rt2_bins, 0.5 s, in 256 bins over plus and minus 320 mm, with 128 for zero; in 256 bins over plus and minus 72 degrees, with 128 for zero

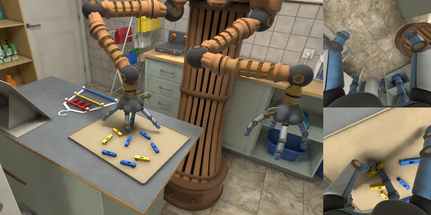R 565 -288 22, 0 0 -100, 99 16 0, 19, tips 0 -19 179, 146 0 158, 0 20 179, -146 0 158. L 580 377 150, 0 0 -100, 0 -100 0, 195, tips 0 110 179, 110 0 179, 0 -110 179, -110 0 179. Base. Camera 1440 141 704, -83 -25 -50, -32 94 6

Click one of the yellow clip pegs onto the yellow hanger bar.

0 128 128 128 128 128 128 255 128 131 127 127 128 129 128 124 126 129 128 129 128 128 128 128 128 128 0 128 128 128 128 128 128 128 128 128 128 128 128 128 128 128
